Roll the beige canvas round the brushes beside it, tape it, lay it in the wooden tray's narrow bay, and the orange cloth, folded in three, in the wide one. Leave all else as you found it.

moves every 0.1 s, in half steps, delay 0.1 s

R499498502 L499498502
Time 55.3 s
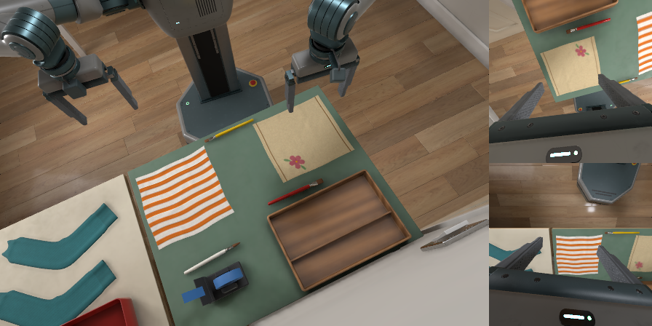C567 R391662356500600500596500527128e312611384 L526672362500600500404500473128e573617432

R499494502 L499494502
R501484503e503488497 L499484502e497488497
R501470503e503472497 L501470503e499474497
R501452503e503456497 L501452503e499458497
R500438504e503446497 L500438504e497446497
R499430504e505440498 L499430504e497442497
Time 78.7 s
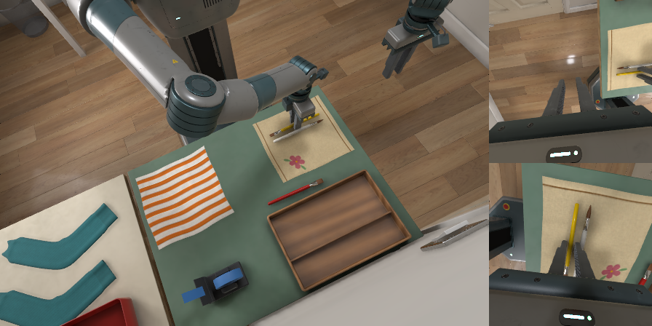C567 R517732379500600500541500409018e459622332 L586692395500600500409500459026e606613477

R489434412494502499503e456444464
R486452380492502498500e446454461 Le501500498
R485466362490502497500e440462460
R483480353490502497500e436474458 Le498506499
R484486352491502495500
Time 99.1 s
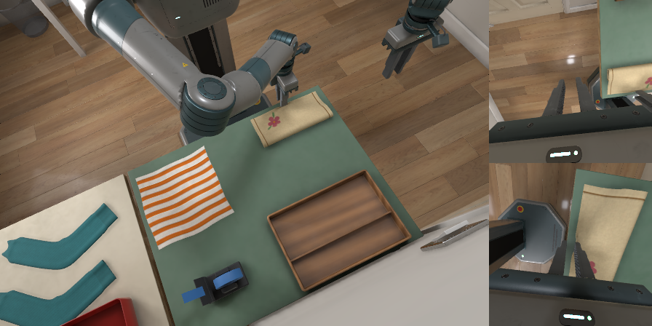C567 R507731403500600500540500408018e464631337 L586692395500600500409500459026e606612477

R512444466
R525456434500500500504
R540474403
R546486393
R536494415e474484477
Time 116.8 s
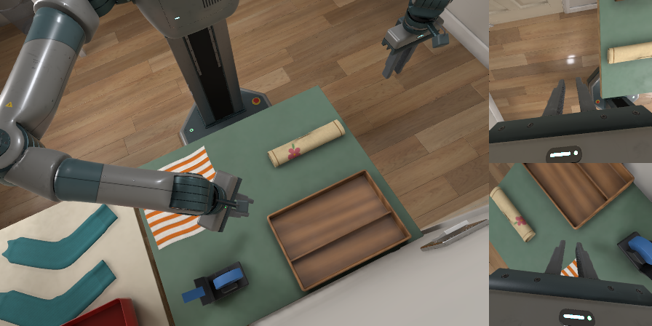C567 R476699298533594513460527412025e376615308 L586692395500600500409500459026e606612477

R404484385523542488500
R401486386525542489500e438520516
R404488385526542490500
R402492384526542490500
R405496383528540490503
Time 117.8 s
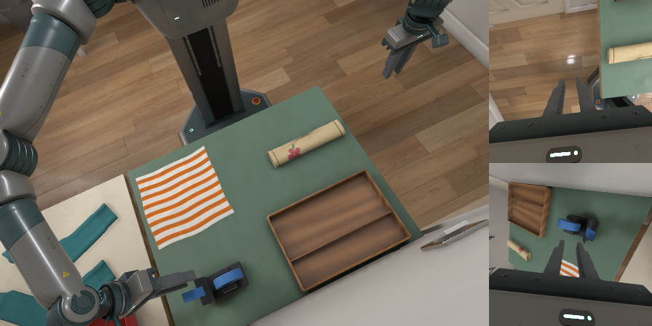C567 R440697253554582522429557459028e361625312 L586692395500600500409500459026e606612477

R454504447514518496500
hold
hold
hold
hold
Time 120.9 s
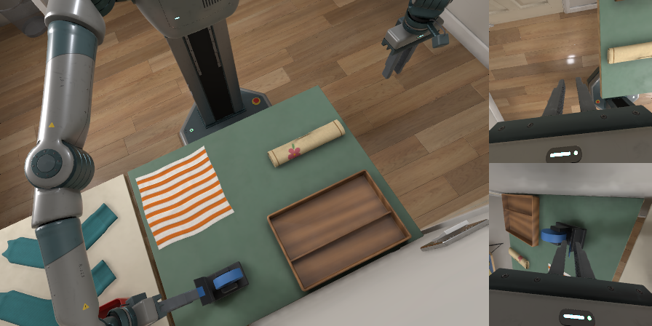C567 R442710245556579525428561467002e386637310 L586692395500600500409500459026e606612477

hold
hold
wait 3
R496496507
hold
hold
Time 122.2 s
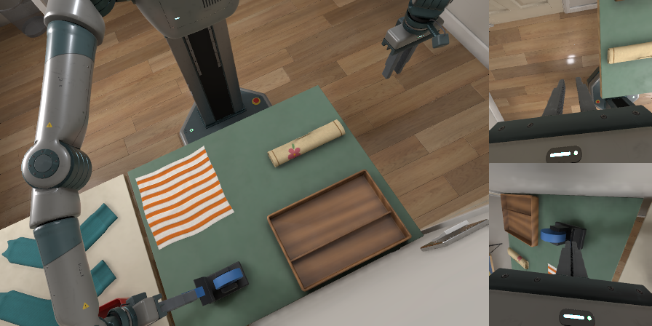C567 R442710245554581524426559467001e385636310 L586692395500600500409500459026e606612477

R501492510483500534500
R504492509482500536500
R506490510485500535500
R508488511487500532500
R509486509488500525500e522458494
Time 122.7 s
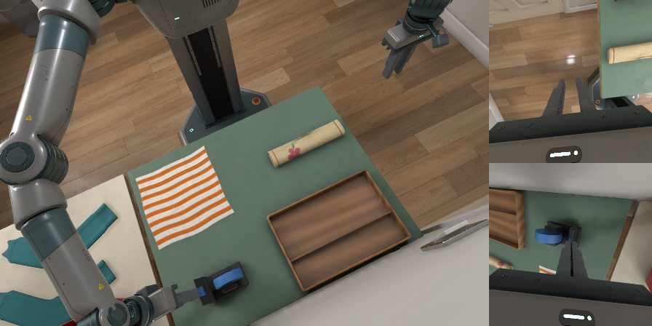C567 R443709246535593515416538462001e378627309 L586692395500600500409500459026e606612477

R505478507
R503470506497500510510
R500460504500500504506
R501454503
R501450503500500500508
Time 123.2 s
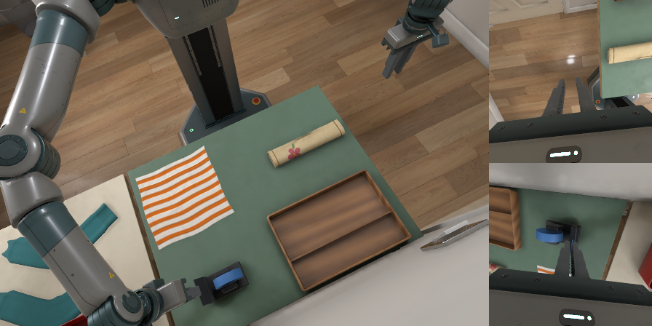C567 R444705247526596511412528461005e379620308 L586692395500600500409500459026e606612477

R500452504
R500464504
hold
hold
R497496501
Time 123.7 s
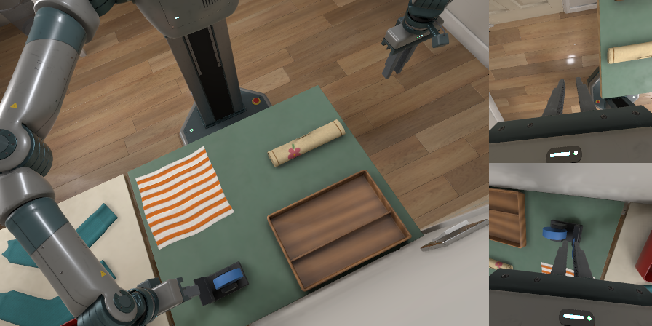C567 R445698248526596511412528461013e378616308 L586692396500600500409500459026e606612477

hold
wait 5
R498498499
hold
hold
hold
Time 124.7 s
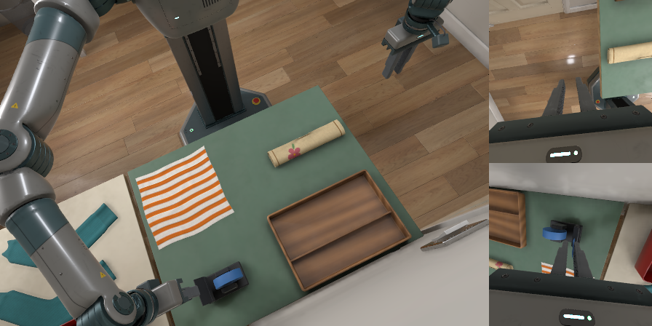C567 R444698247526596511412528461013e378616308 L586692395500600500409500459026e606612477

hold
R495476504499508502500
R497458510498516503500
R510458528498522503500
R527474550498526503500
R545496568501526503500
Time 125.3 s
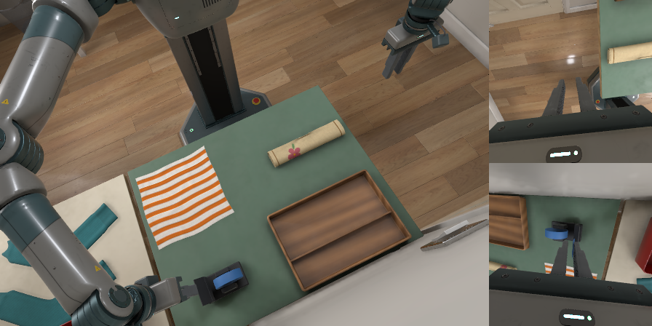C567 R445693249525596509409526467013e376613308 L586692395500600500409500459026e606612477

R554506576501528503500
R558512580501528503500
R559512583499528502500
R558514585499526502500e509480500
R558514585500526500500e516476500
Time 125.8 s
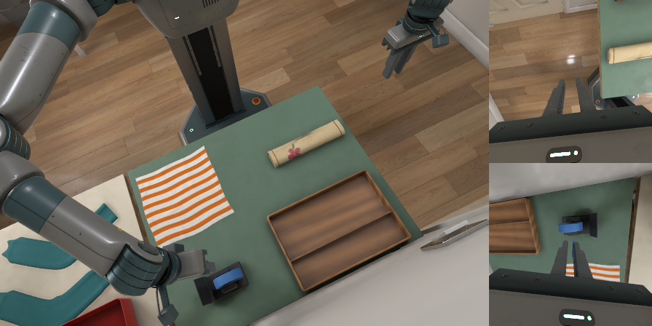C567 R456694263524597504404524485013e372608309 L586692395500600500409500459026e606612477

R559512583500526500500e523476499
R559514583500528500500e531482497
R559514583500528500500
R559514583500528500500
R559514583498528499500
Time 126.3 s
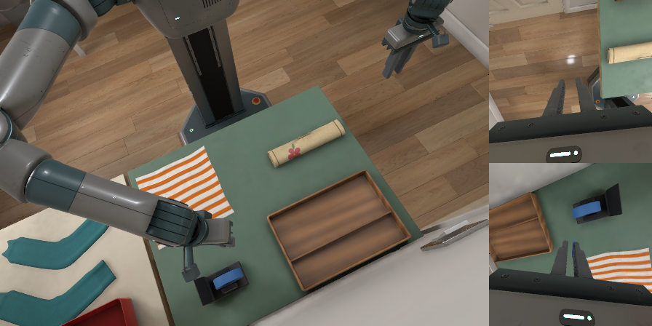C567 R467698278523597499403523502013e376604309 L586692395500600500409500459026e606612477

R559512583498528499500
R558514585498528499500
R558514585498528499500
R559514583498526499500e569488499
R557514582498526499500e575490501
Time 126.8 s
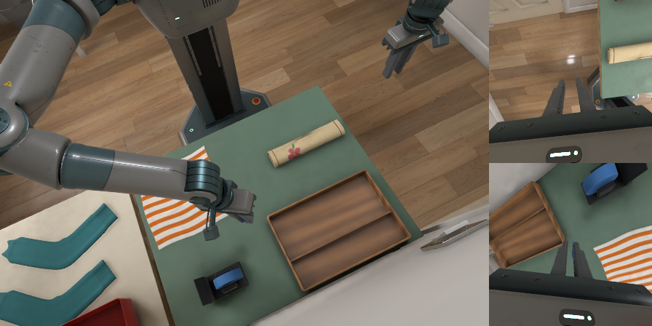C567 R479700294523597493405524520013e385600308 L586692395500600500409500459026e606612477

R557514582499528497500e579492502
R559514583499528497500
R559514583499528497500
R559514583499528497500
R559514583499528497500
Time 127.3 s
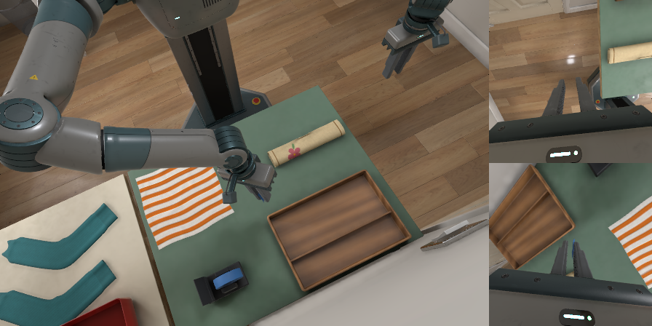C567 R491704309522597488410525536013e399599309 L586692396500600500409500459026e606612477

R557514582499528497500e589512513
R558514585497526496500e590514516
R557514582497526496500e592516519
R559514583497526496500e588530519
R557514582498528495500e578556516
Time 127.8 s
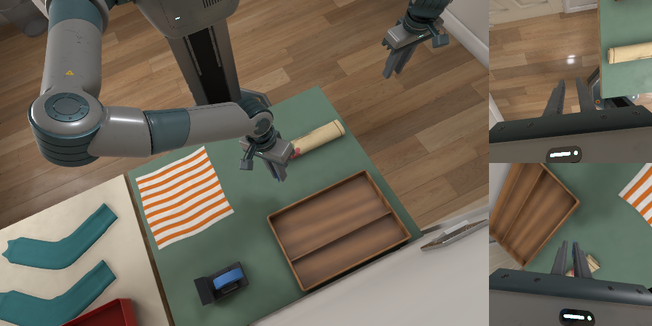C567 R502707325521596483419527551013e416601311 L586692396500600500409500459026e606612477

R555514578498526495500e566584514 Le500502496
R552512575498524495500e546628512
R550512571498522495500e534678517
R549510568498522495500e528718532
R549512568498524495500e534730553
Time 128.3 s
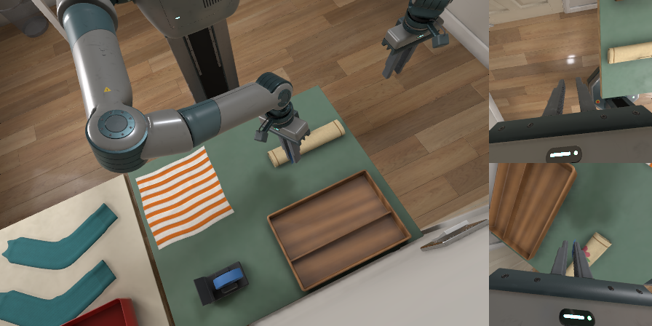C567 R513709340521595479429530563013e427618314 L586692396500600500409500459026e606612477

R551512569497526494500e547728581
R552514575497528494500e559710604
R555516578497528494500e568688620
R549514573496526495500e565652618
R533510552497518496500e549600589
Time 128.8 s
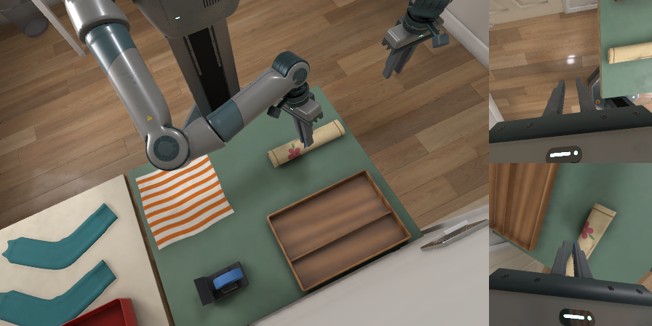C567 R524712353520595474441532574013e436659328 L586692396500600500409500459026e606612477

hold
hold
R501498503498502499500
hold
R499498502
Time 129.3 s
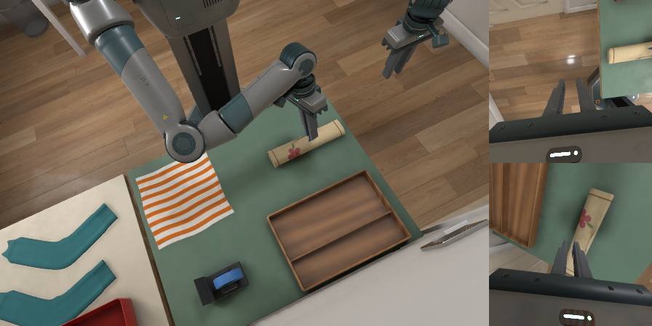C567 R527713358519594472446534577013e442671338 L586692395500600500409500459026e607612477

hold
R495506504
R492518510
R490530515500498500500
R489534517502498501500
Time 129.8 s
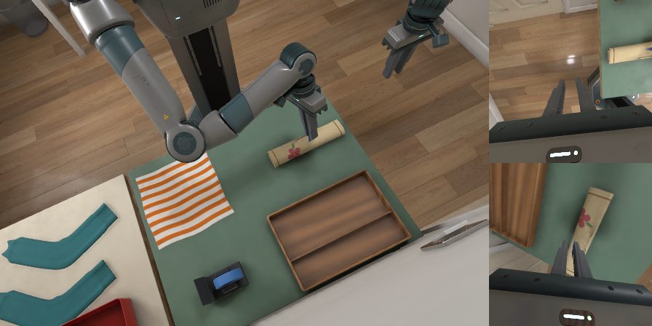C567 R527715359519594472447534577013e442672339 L586692395500600500409500459026e606612477

R488534518505498503500
R484532521512500507500
R484530521517500511500
R485530519520500513500
R489530517522500514500
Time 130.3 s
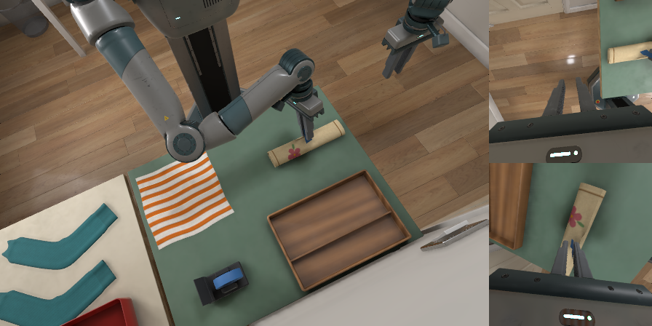C567 R525721362515596477445527579013e440676341 L586692395500600500409500459026e606612477

R490530515522500514500
R490530515522500514500
R489528512522500514500
R491526509522500514500
R493524505520500513500
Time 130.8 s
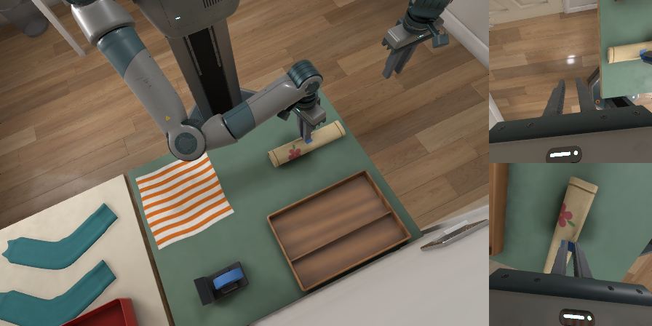C567 R523727365506599492443510581013e441678343 L586692395500600500409500459026e606612477

R495518504515500510500
R496510503509500505506
R495502504
R494502506502500501508
R493502508
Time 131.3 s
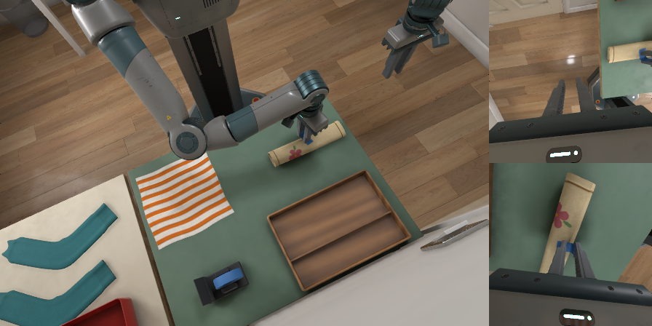C567 R523730366500600500443500582026e442678344 L586692396500600500409500459026e606612477

R492502510500500500507
R492502510
R491502509500500500506
R491502509
R491502509500500500507
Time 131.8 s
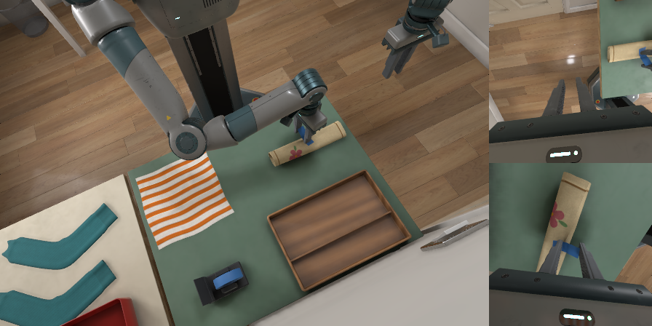C567 R522730367500600500443500582038e441679344 L586692396500600500409500459026e606612477

R490502510
R491502511500500500507
R491502511
R492502510
hold
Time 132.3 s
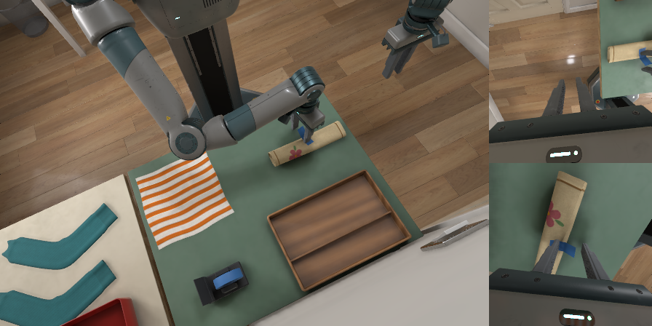C567 R521730369500600500443500582052e441680344 L586692396500600500409500459026e606612477

R493500505
R494482503
R495456502500500500490
R499436497
R505428491500500500461
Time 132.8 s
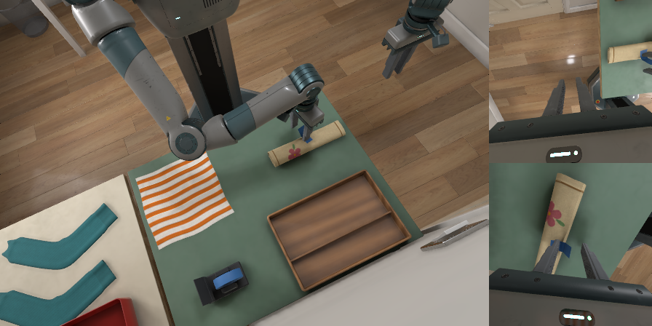C567 R520727369500600500443500582042e441680344 L586692395500600500409500459026e606613477

R512444482
R521464470
R519484469
hold
hold
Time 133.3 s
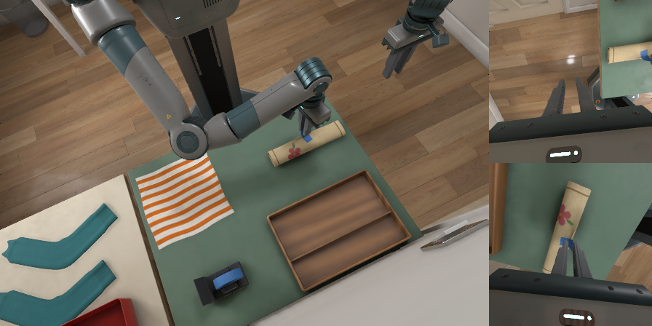C567 R523719365500600500443500582012e444674342 L586692395500600500409500459026e606612477

hold
hold
hold
R496500503500500500508
R494502506500500500515
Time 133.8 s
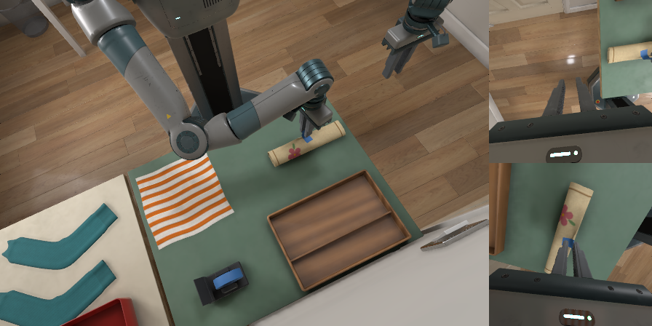C567 R523719364500600500443500582014e444673342 L586692396500600500409500459026e606612477

R492506510
R491508511498500499506
R491508509
R491510509500500500505
R491510509
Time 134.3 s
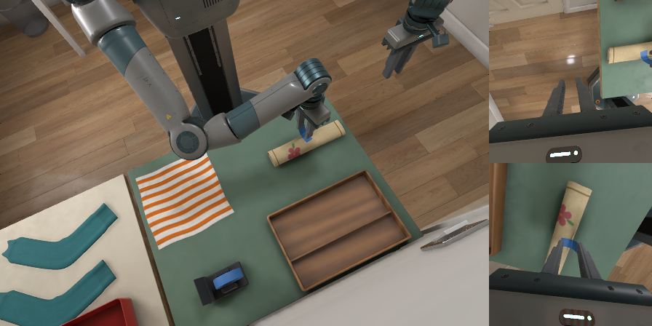C567 R522720366500600500443500582038e444674342 L586692396500600500409500459026e606612477

R492510510
hold
hold
hold
hold
R496508503500500500504
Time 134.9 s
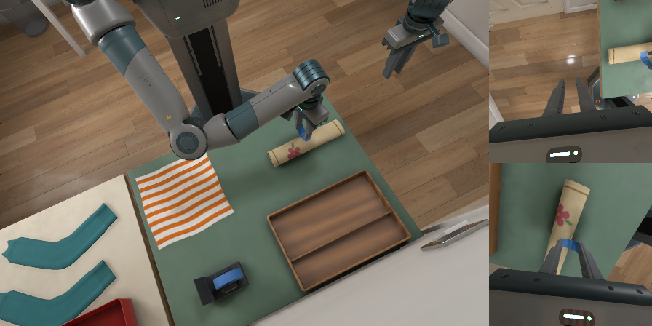C567 R522722367500600500443500582038e443676343 L586692395500600500409500459026e606612477

R495516504500500500507
R493524505
R493526505
R494526503
R496524503
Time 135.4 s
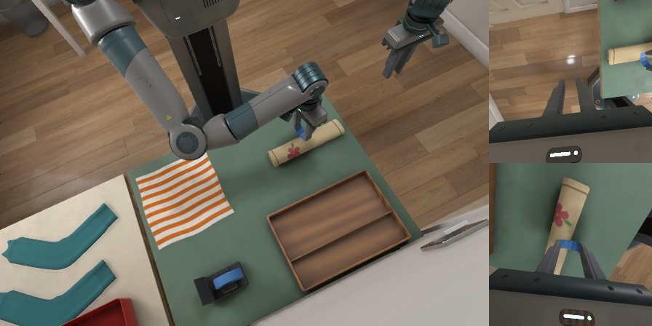C567 R521725367500600500443500582045e442677343 L586692395500600500409500459026e606612477

R496524503
R496522503498500499503
R496518503
R497510501498500499505
R496502503
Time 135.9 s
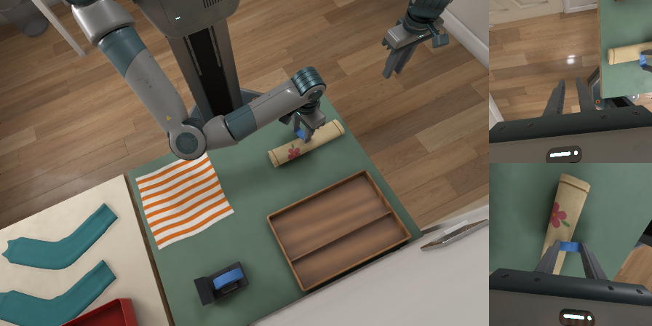C567 R521730368500600500443500582048e441679344 L586692395500600500409500459026e606612477

R495500504500500500506
R494500506
R493500508502500501505
R492500510
R492500510
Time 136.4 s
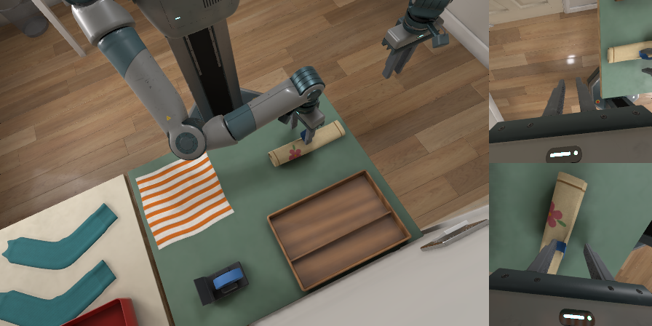C567 R520730368500600499443501582063e441680344 L586692395500600500409500459026e606612477

hold
R495496504
R496474503
R497446501
R497420501
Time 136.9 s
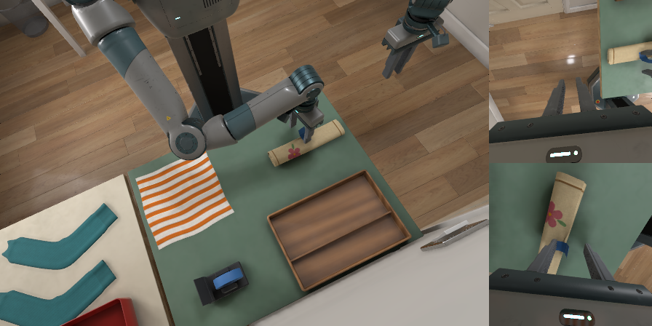C567 R520730370500600500443500582063e440680345 L586692395500600500409500459026e606613477

R498412499500500500481
R501422494
R509438484500500500460e520456481
R516462475500500500467e518458480
R520478468
